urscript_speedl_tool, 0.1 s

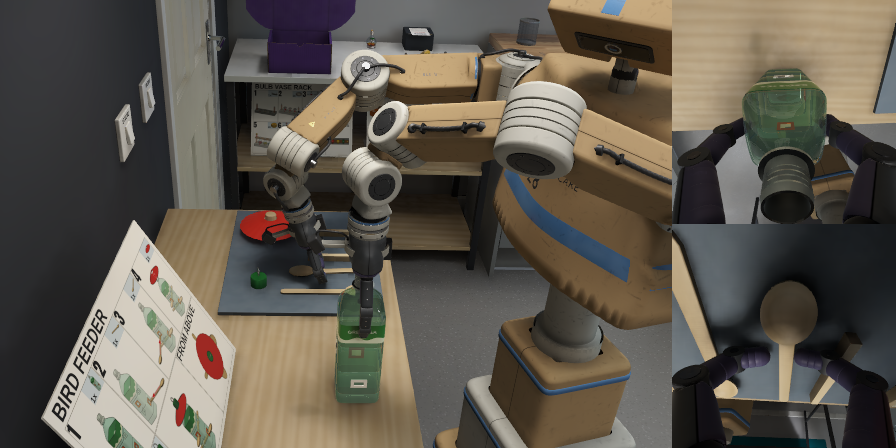R 1 802 1189, 32 95 4, -11 0 99, 21, tips 0 -20 130, 0 17 131. L 63 651 860, 0 100 1, -3 -1 100, 67, tips 0 43 146, 0 -40 147. Base. Camera 812, 2 50 87, 100 -3 0

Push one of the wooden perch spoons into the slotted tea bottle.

speedl(in_tool([0.000, 0.000, 0.000, 0.00, 0.00, 0.00]), a=5) # right
rq_move(208) # right
set_thumb([0.000, 0.000, 0.000]) # right
set_index([0.000, 0.014, -0.001]) # right
speedl(in_tool([0.000, 0.000, 0.000, 0.00, 0.00, 0.00]), a=5) # left
rq_move(150) # left
set_thumb([0.000, 0.000, 0.000]) # left
set_index([0.000, 0.000, 0.000]) # left
set_base([0.000, 0.000, 0.00])
